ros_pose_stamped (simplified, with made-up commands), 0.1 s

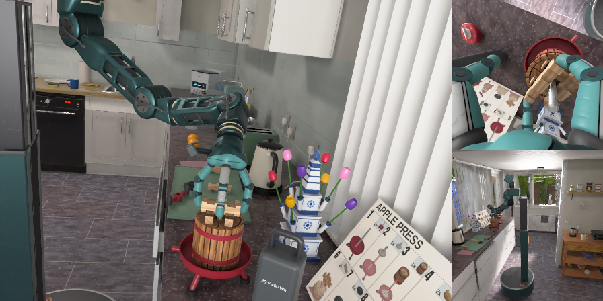R 414 -542 1079, -10 -27 -96, 32 90 -29, 101, tips 0 -58 152, 51 30 152, -52 30 152. Base. Camera 167 -1250 1452, 31 90 -30, 95 -29 12
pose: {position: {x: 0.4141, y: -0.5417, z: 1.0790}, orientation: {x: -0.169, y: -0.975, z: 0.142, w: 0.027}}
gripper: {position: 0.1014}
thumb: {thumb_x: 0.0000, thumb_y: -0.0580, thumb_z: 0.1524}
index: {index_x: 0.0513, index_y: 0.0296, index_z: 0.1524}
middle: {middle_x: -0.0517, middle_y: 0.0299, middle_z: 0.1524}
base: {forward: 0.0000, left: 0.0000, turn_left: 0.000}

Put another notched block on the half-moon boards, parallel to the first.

pose: {position: {x: 0.4142, y: -0.5414, z: 1.0697}, orientation: {x: -0.169, y: -0.975, z: 0.142, w: 0.026}}
gripper: {position: 0.0867}
index: {index_x: 0.0348, index_y: 0.0201, index_z: 0.1514}
middle: {middle_x: -0.0337, middle_y: 0.0199, middle_z: 0.1514}
